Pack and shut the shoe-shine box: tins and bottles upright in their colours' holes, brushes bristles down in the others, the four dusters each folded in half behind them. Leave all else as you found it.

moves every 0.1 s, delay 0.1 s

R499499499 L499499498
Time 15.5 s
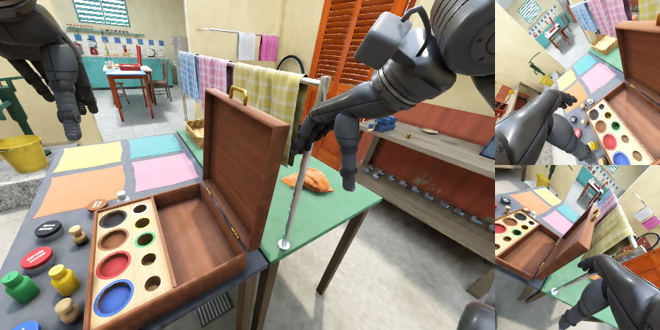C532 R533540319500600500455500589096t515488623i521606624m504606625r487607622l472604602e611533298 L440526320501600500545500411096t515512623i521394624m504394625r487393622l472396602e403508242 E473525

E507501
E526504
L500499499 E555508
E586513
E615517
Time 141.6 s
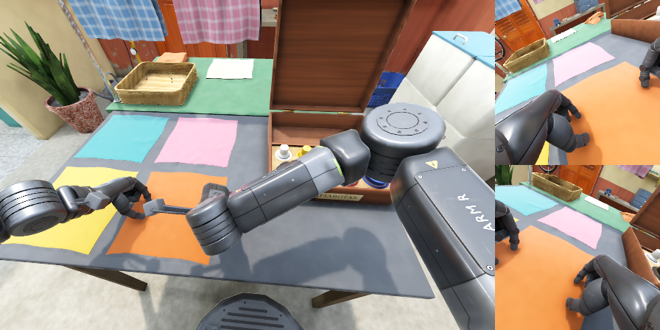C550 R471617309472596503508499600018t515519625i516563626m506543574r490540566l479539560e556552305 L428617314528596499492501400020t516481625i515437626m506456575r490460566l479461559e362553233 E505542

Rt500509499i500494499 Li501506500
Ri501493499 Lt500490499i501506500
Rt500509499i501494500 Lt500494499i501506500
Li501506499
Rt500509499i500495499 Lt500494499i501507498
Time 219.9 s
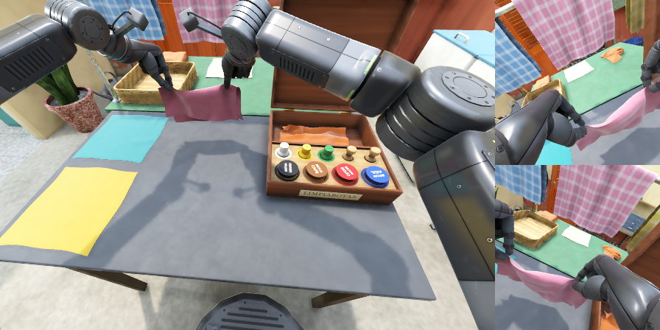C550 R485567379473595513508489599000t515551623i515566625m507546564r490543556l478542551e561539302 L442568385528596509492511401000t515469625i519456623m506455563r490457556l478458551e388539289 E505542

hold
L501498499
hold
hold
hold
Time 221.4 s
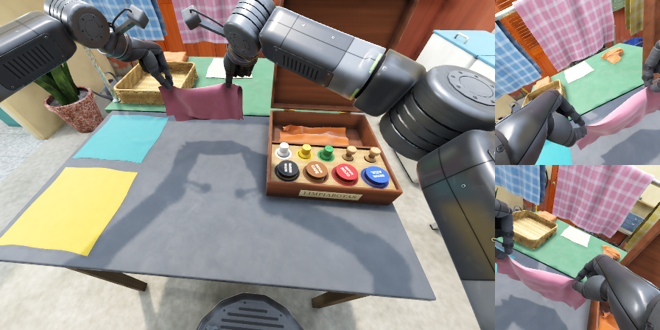C550 R486566378473595513508488599000t515551623i515566625m507546564r490543556l478542551e562539302 L443567385528596509492512401000t515469625i519456623m506455563r490457556l478458551e388538289 E505542

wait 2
R503498499501500500500 L503498499
R505497499 L505497499
R509496498 L509495499501500500500
R512495497 L512494499
R516494497500501500500 L516493500501501500500
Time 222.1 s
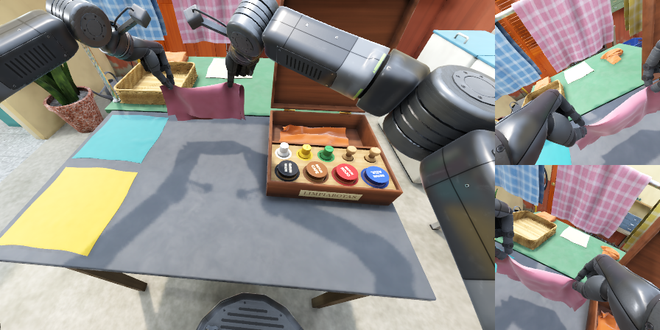C550 R488566378473595514508488599000t515551623i515566625m507546564r490543556l478542551e564539302 L445566385528596509492512401000t515469625i519456623m506455563r490457556l478458551e389538290 E505542

R519493497501501500500 L519492500
R522492497501501500500 L522491500
R526492496e521496495 L526491499501501500500
R530494495501501500500e523496495 L530493498
R534495495e527499493 L533495496501500500500
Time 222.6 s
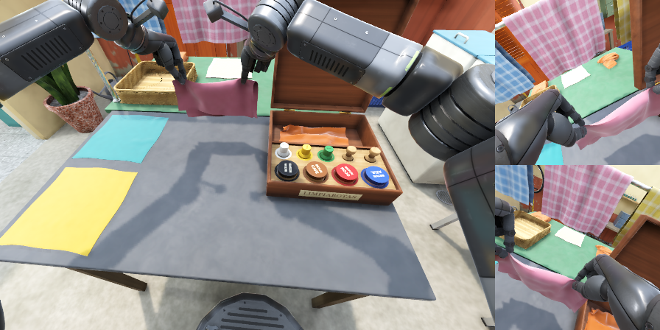C550 R498563377473595515510487599000t515552623i515566625m507546564r490543556l478542551e573538300 L455562385528595510491513401000t515469625i519456623m506455563r490457556l478458551e394536293 E505542

R536497495501500500500 L536497495502500500500
R538498494 L538498494e517493510
R539500493 L539499494e519492510
R539499494501500500500 L539498494501500500500
R539499494 L539499493501500499500
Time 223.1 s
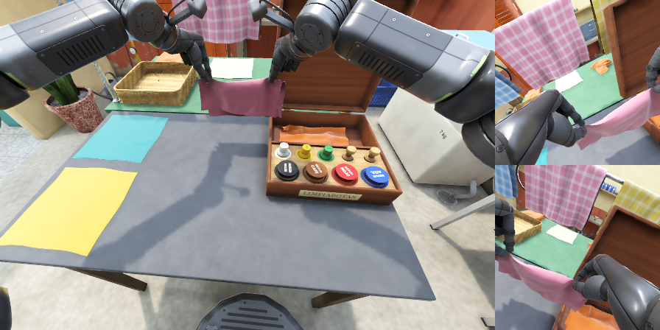C550 R517562375474595517510485598000t516552623i515566625m507546564r490543556l478542551e589538294 L474561383528595512490515402000t515469625i519456623m506455563r490457556l478458551e402532299 E505542

R539498494501500500500 L539499494502500499500
R538499494 L538499494
R538499494501500499500e525503483 L538499493501500500500e527494509
R538499494e524501481 L538499494501500500500e526493510
R538498493501500500500 L538498494e529495509
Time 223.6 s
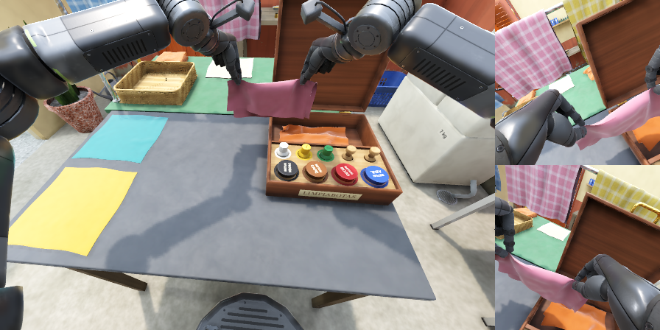C550 R538562372474595519510483598000t516552623i515566625m507546564r490543556l478542551e604541286 L495561380529595514490517402000t515469625i519456623m506455563r490457556l478458551e414530304 E505542

R537500494501500500500 L537499494501500500500e529496508
R538499494 L538499494502500500500
R537498494501500500500 L537498494
R537499494 L537499493
R537500494501500500500 L537500494501500499500
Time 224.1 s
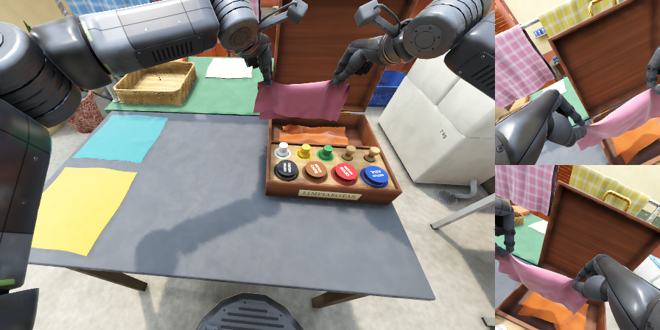C550 R559562369474594521510481598000t516552623i515566625m507546564r490543556l478542551e616544275 L515561378529594516490519402000t515469625i519456623m506455563r490457556l478458551e429528308 E505542

R536502494502500500500 L536502494502500499500e533498503
R533510494502500499500e515507479 L532510493503500500500e528501503
R526520493502500499500 L526519493503500500500
R517526492503500500500 L517527493503500499500
R509529491504500500500 L509529492504500499500
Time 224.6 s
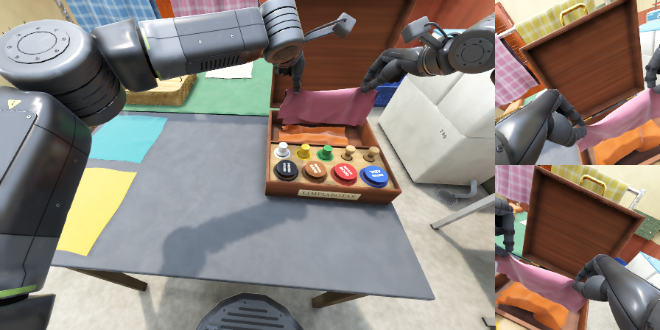C550 R577567366474594524510478597000t516552623i515566625m507546564r490543556l478542551e624548264 L534566375529594518490522403000t515469625i519456623m506455563r490457556l478458551e444529310 E505542

R503526489503500499500 L503527488504500499500
R500522486503500499500 L501522485
R499518485 L499518485502500500500e498505501
R499514485501500500500 L498513486
R498510487501500500500 L498510487501500500500
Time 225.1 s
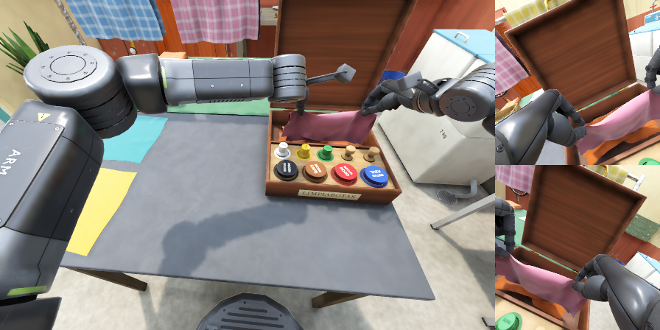C550 R580581361475592529510473596000t516552623i515566625m507546564r490543556l478542551e629554255 L537580369530592524491528404000t515469625i519456623m506455563r490457556l478458551e444535311 E505542

R498507490501500500500 L498508489
R498505493501500500500 L498505493
R498503495 L498502495501500500500
hold
L499499498
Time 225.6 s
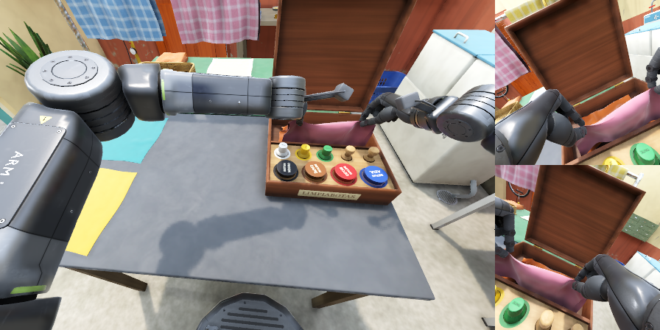C550 R580585356475592531510471595000t516552623i515566625m507546564r490543556l478542551e631556251 L536584365530592525491529405000t515469625i519456623m506455563r490457556l478458551e442537312 E505542

hold
hold
hold
hold
R497498499 L498498499
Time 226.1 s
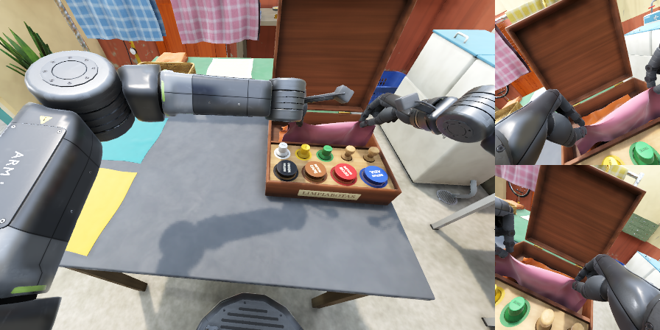C550 R580585356475592530510471595000t516552623i515566625m507546564r490543556l478542551e631556251 L536584365530592525491529405000t515469625i519456623m506455563r490457556l478458551e442537312 E505542

hold
hold
hold
hold
R499497500 L498497500
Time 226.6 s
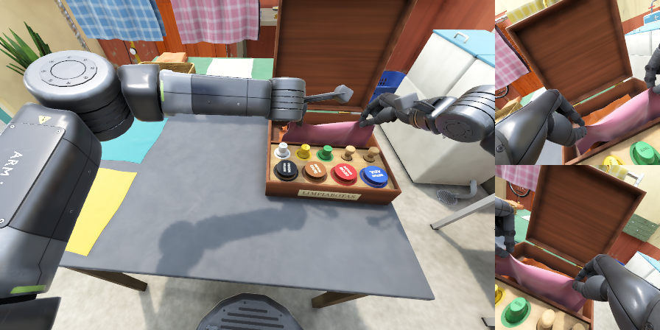C550 R579585356475592530510471595000t516552623i515566625m507546564r490543556l478542551e631556251 L536584365530592525491529405000t515469625i519456623m506455563r490457556l478458551e442537312 E505542

R499494500 L498495500
R499491500 L499492500
R499489499 L499489500
R499488499 L499488499
R498489500 L499489499
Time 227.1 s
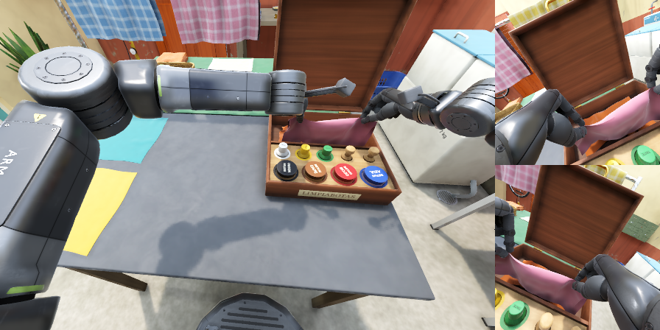C550 R579582356475592530510471595000t516552623i515566625m507546564r490543556l478542551e630555252 L536581365530592525491529405000t515469625i519456623m506455563r490457556l478458551e442535312 E505542

R499491500 L499492500
R499493500 L499494500e502495499
L499496499
hold
hold
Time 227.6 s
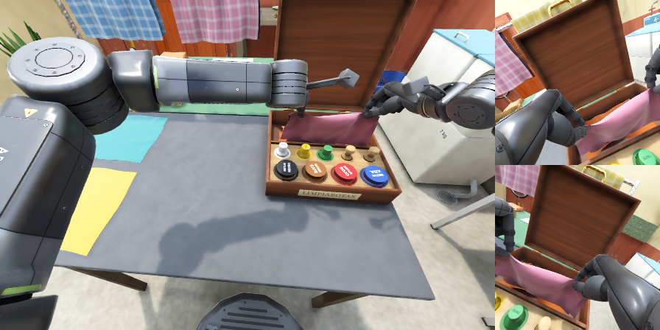C550 R579579357475592530510471595000t516552623i515566625m507546564r490543556l478542551e630554252 L536578365530592525491529405000t515469625i519456623m506455563r490457556l478458551e442533311 E505542

hold
hold
hold
hold
hold
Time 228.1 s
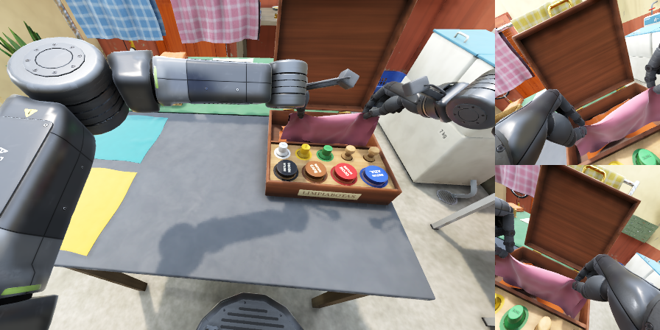C550 R579579357475592530510471595000t516552623i515566625m507546564r490543556l478542551e630554252 L536578365530592525491529405000t515469625i519456623m506455563r490457556l478458551e442533311 E505542

hold
hold
hold
hold
hold
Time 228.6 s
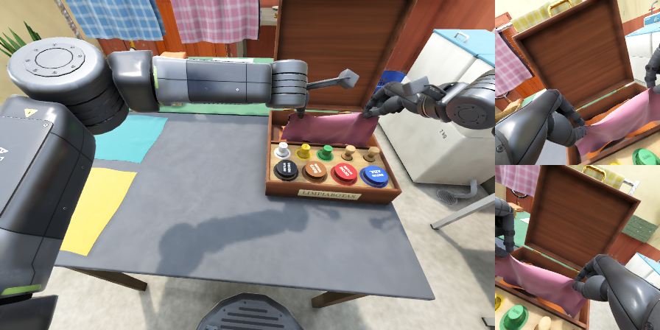C550 R579579357475592530510471595000t516552623i515566625m507546564r490543556l478542551e630554252 L536578365530592525491529405000t515469625i519456623m506455563r490457556l478458551e442533311 E505542

hold
hold
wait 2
R499500499 L499500499
R499502499 L499502499
R499505498501500500500e500499499 L499506498
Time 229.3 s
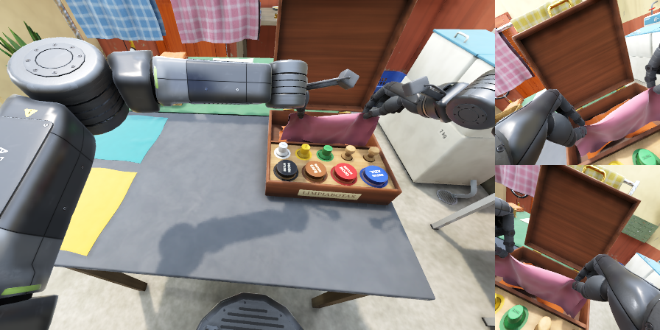C550 R579579357475592530510471595000t516552623i515566625m507546564r490543556l478542551e630554252 L536578365530592525491529405000t515469625i519456623m506455563r490457556l478458551e442533311 E505542

R498508498 L499509498
R499510498 L499511498501500500500
R499514498501500500500 L499513499
R499516501 L499516502501500499500
R499516505502500500500 L499516505502500499500
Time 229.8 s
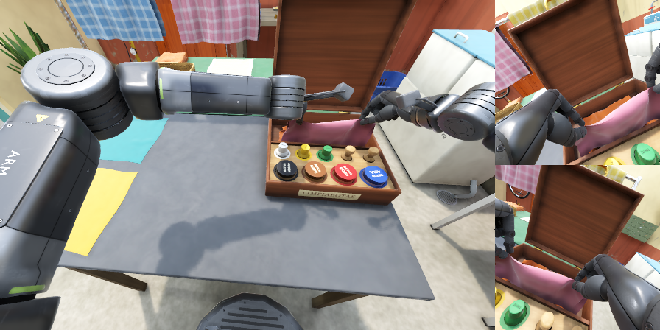C550 R579585356475592532510470595000t516552623i515566625m507546564r490543556l478542551e631555251 L536584365530592526491530405000t515469625i519456623m506455563r490457556l478458551e442536312 E505542

R500515511 L499515510502500500500
R500513514502500499500 L501513514502500500500e507508501
R501512515 L501512516
R501511515502500500500 L501511516502500499500
R500512516502500500500 L500512515
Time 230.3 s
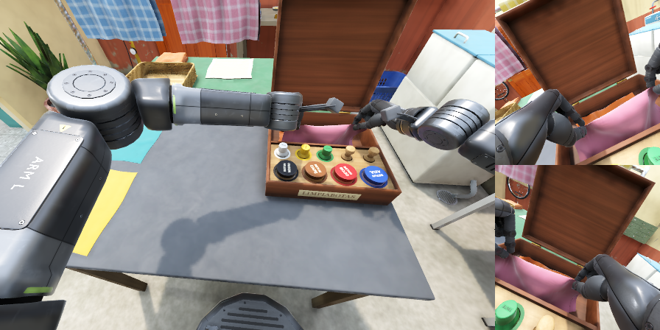C550 R580593362475591534510467594000t516552623i515566625m507546564r490543556l478542551e629559255 L537592371530591528491533406000t515469625i519456623m506455563r490457556l478458551e444542313 E505542

R500512516 L500512515502500500500
R500511515502500499500 L500511516502500500500
R501511515 L500512515502500500500
R501511515502500500500e493504512 L501512515502500499500
R500511515503500500500e493504512 L501512515502500499500
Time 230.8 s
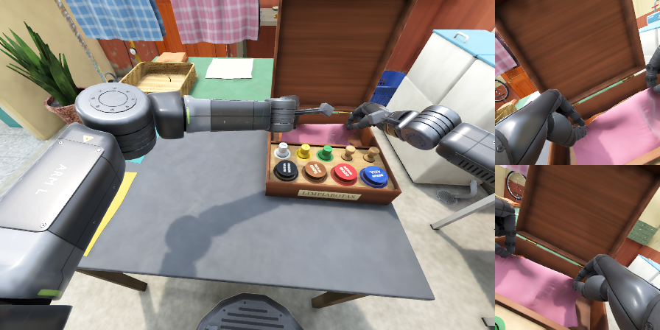C550 R581600372476590536509465593000t516552623i515566625m507546564r490543556l478542551e626563261 L537600380530590531491535407000t515469625i519456623m506455563r490457556l478458551e448549313 E505542

R501511515 L500512515503500500500e511509499
R500511515502501500500 L500511514
R501510514502501500500 L501510513502500500500
R500509512502500500500 L500510511502500499500
R500506509 L500508509502500499500
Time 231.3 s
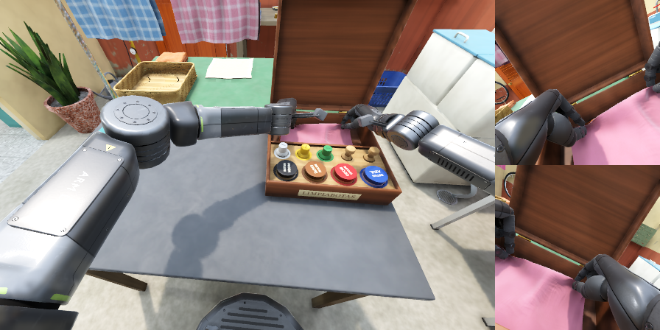C550 R582607380476589540510462592000t516552623i515566625m507546564r490543556l478542551e621565266 L538606389531589534490539408000t515469625i519456623m506455563r490457556l478458551e453554313 E505542

R500505507501500499500 L499505508
R499503505 L500503505501500500500
R499502503501500500500 L500502502
L499500501
hold
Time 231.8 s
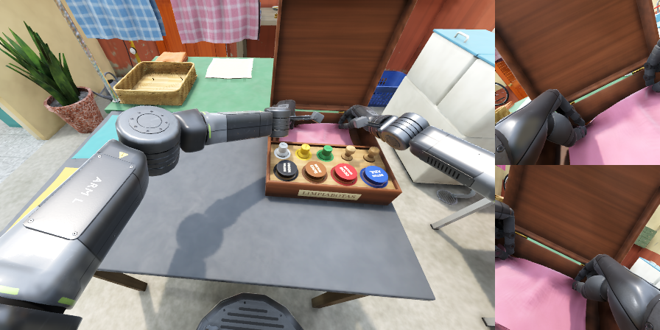C550 R582610384476588541509460591000t516552623i515566625m507546564r490543556l478542551e619567269 L539610393531588536491540409000t515469625i519456623m506455563r490457556l478458551e456558312 E505542

R499498499
hold
Rt502519491
Rt501510495i503482494m500499501r500499502l500499501 L499499498t500491498i499500500m500500502r500501502l500501501
Rt500493500i501491498m500499504r500499504l501498506 L499498497t500496499i497489502m500501507r500501504l501501503
Rt500482501i501497500m500499506r500497507l501498505 L498498495t500500499i497482502m500501507r500503507l501503506
R499497498t499479501i500499500r500498507 L498497494t501502500i498482501m500500506r500502508l501502507
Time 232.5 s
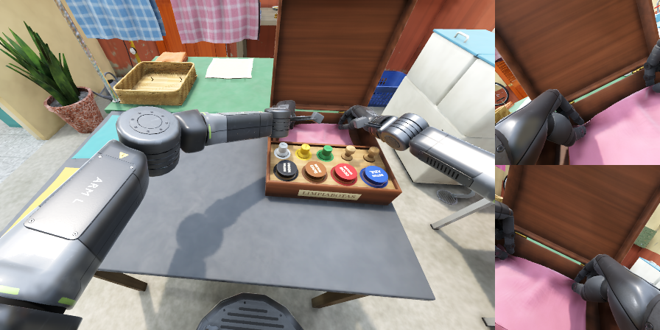C550 R582610384476588541509460591000t516547623i515563625m507544566r490542559l479540554e619567269 L539610393531588536491540409000t514467624i517451625m506456567r490458559l478459553e456558312 E505542

Rt499483501r500499505l500500502 L499497493m500500506r500501505
R499497498t499493501i499501501m499500502r500500502l500500502 L499497494i499495500m500501504
Rm499500502r500500502 L499498495m500500502r500500501l500500501
R499498499t500501500m500500502l500500502 L498498496
Rm500500502
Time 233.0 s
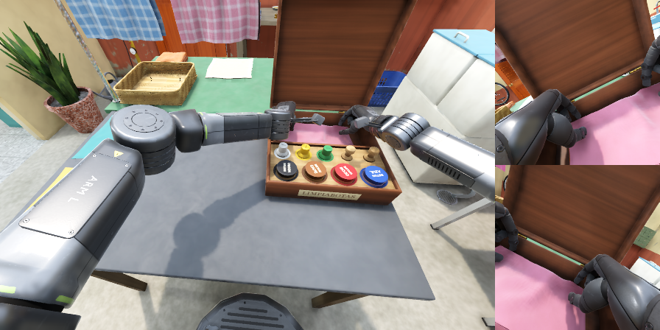C550 R582610384476588541509460591009t515529625i515564626m506544571r490540566l479539558e619567269 L539610390531588536491541409008t515470625i515436626m507457574r490460565l479461559e454557312 E505542

Rm500500502
Rm500500502
hold
R499498499m500500501 L499498499
R499496498 L499496498
R498493497 L499493496
R498488495499500500500 L498489494499500500500
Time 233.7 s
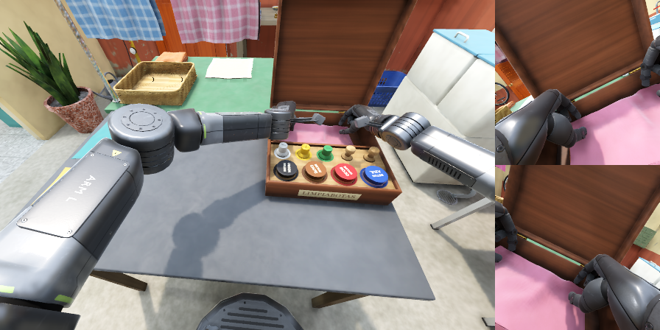C550 R582609384476588541509460591008t515530624i515563626m506544574r490540566l478539559e619567269 L538609389531588536491540409008t515470625i515437626m507456574r490460566l479461559e453557312 E505542

R498483493498500500500 L498485492498500500500e497487501
R497478491497500500500 L497479489497500500500e495482501
R496475488496500500500t500498500i500502499 L496475487496500500500t500502500i500498500e492480500
R495469486494500500500 L494469485495500501500e491477500
R492466483493500501500i500502500 L492467483493500501500e489475499
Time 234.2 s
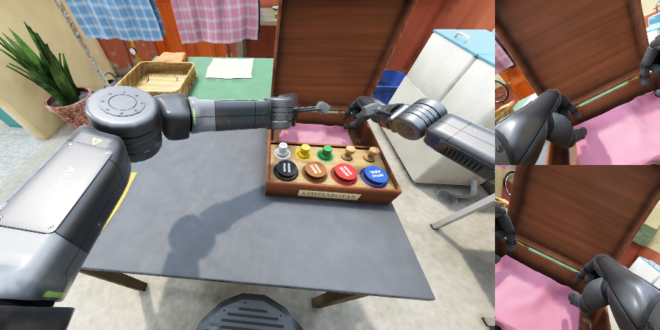C550 R581599379476590537510465593009t515529624i515563625m506544574r490540566l478539559e622562267 L537599384531590531491536407010t515471625i515436626m507456574r490460566l479461559e450549313 E505542

R485467481492500501500t501498500i500503500 L486468481492500501500t500502500i500498500e484475498
R480471480492500500500t501497500i500504500 L480471479492500501500e478477497
R472479479492500500500t500497500 L473479479492500501500t500503500i500497500e472481496
R468488480493500501500t500497500i500503500 L469487480493500500500t500502500
R469492483495500501500t500497500i500503500 L469492483494500500500t500504500i499496500
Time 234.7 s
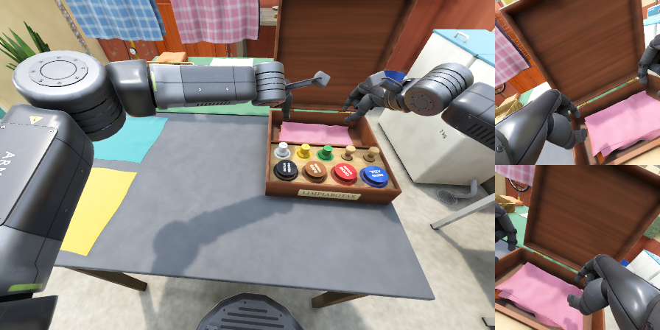C550 R571585369474594524510478597015t515526624i515568625m506544574r490540566l478539559e623553267 L527585374529594519491523403014t515474625i515433625m507456574r490460566l479461559e439537312 E505542

R473494485495499500500t500497500i500503500 L472495485495500501500t500501500i499498500
R478495488496499500500t500497500i500503500 L477496488496500501500t501504500i500496500
R482497490497500500500t500497500i500503500 L482497490497501500500t500501500i500499500
R487498493t500497500i500503500 L487498493497500500500t500504500i500496500
R491498495499500500500 L491498495
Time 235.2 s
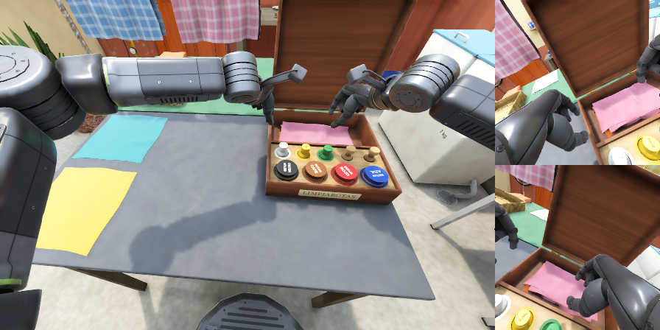C550 R559583362474595517510485598022t515521624i516573625m506544574r490540566l478539559e621552270 L515583367529595512490515402020t515477625i515429626m507456574r490460566l479461559e425534309 E505542

R495498497 Lt500503500
Rt500499500
L499499499
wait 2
B499506500
B498515500
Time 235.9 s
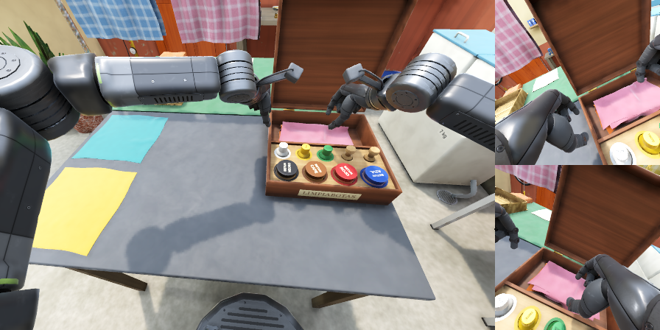C550 R557583361474595516510486599024t515520624i516574625m506544574r490540566l478539559e620551270 L514583366529595511490514401024t515480625i515426626m507456574r490460566l479461559e423534308 E505542

R496498499500500500500 B497526500
R494497499 B495536500
B494545500
B493553500
B492558500
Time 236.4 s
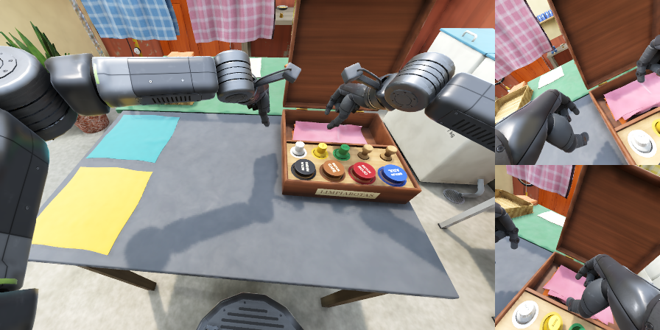C550 R556583361473595516510486599024t515520624i516574625m506544574r490540566l478539559e619551271 L513583366529595511491514401024t515480625i515426626m507456574r490460566l479461559e421534308 E505542

B491562500
B491565500
B491567499
B491565500
B492561500
